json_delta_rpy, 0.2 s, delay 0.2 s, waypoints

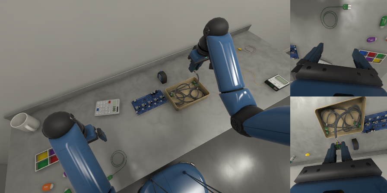R 558 -312 1047, 17 -4 -99, 4 100 -3, 19. L 450 262 983, 0 0 -100, 0 100 0, 94. Base. Camera 233 93 1532, 50 -20 -84, -44 -90 -5

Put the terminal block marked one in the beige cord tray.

{"right": {"position": {"x": 1.1, "y": -13.1, "z": 1.4}, "rotation": {"roll": -0.3, "pitch": -0.1, "yaw": 0.0}, "grip": 0.01}, "left": {"position": {"x": -0.2, "y": 0.3, "z": 0.2}}, "base": {"forward": -0.3, "left": -0.2, "turn_left": 0.0}}
